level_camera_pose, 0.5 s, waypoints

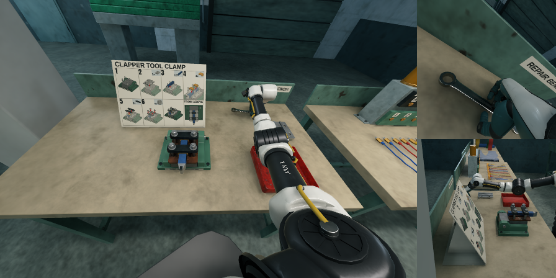R 296 499 718, 0 100 0, 11 0 99, 17, tips 17 25 106, 17 69 107, 6 43 74, -10 40 66, -21 39 60. Base. Camera 1344, 5 72 69, 100 -6 0
R574625429500600500511500599017t500500500i500500500m500500500r500500500l500500500 B500500500

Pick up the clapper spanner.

R574625429500600500511501599019t500500501i500501502
